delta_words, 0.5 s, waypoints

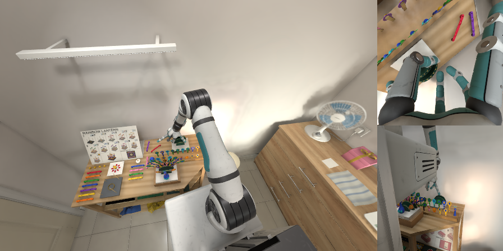R -143 864 638, -34 93 12, -16 -18 97, 28, tips 0 -21 146, 111 -36 131, 13 18 146, -13 18 146, -113 -36 129. Base. Camera 1037, 0 74 67, 100 0 0

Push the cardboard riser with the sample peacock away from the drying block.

R left 30 up 20 near 30 tipnear 6 ccw 2 tipleft 9 close 6t500504499i502499498m498497499r502496499l501500500 B500500500
